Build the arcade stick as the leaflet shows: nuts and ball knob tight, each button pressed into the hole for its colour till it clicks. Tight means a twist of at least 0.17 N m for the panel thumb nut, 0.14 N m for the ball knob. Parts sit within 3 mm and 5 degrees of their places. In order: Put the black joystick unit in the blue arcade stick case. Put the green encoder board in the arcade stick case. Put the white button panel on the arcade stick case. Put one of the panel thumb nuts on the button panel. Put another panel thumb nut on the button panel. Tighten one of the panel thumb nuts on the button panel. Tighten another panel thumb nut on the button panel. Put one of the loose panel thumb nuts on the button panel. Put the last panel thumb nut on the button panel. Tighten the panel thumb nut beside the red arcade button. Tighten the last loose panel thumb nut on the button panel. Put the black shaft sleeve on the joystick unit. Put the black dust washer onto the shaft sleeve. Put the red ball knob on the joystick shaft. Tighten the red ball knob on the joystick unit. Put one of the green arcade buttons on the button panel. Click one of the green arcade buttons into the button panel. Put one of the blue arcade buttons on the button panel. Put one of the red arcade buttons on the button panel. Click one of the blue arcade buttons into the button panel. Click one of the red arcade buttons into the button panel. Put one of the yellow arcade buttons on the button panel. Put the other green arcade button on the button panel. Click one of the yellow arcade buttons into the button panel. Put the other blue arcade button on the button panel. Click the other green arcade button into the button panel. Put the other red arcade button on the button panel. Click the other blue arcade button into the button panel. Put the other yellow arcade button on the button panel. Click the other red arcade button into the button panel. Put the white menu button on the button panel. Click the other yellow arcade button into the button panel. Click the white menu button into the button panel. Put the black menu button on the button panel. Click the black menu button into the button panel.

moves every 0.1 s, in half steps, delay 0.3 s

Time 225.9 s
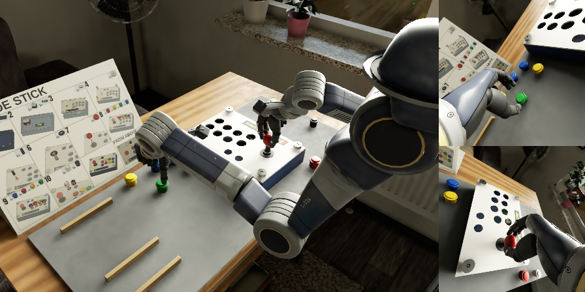C537 R534646453500600500475500597026t515526624i524566625m506568625r490542556l478541551e606632439 L463656430499600500531501405045t515483624i524423625m507423625r490460566l478461559e525628367

Rm500495499
R496504502t501509498i499497499
Rt500504499i500498499m500498499
Rt499500500i501500500m500500499
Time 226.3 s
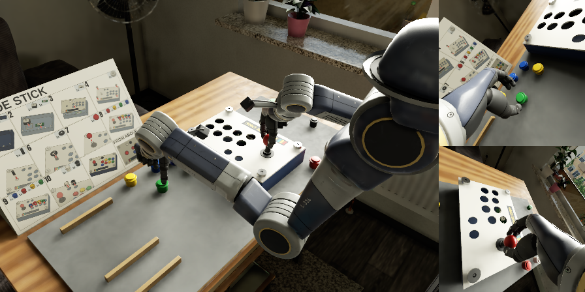C537 R534646453500600500489500599027t515525624i524566625m506568625r490543556l478542551e602631440 L463656429499600501531501405045t515483624i524423625m507423625r490460566l478461559e525629367

R498506500500474500500t500499500i500502500m500502500
R498506500500434500500t500498500i500503500m500503500
R498504502500412498500t500496500i499504500m500504500
R498502502500406500500t500494500i500507500m500506500r500499502l500499501
